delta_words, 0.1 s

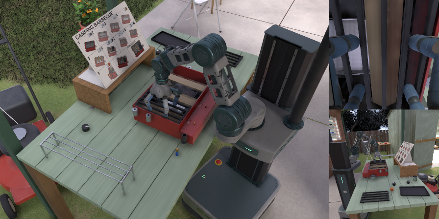R -21 1039 1032, 0 100 0, -97 0 -25, 106, tips 0 -62 157, 62 0 157, 0 62 157, -62 0 157. Base. Camera 1167, -1 72 69, 100 1 0

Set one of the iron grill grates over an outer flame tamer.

R left 1 up 6 open 1t500500500i501500500m500501500r499500500 B500500500
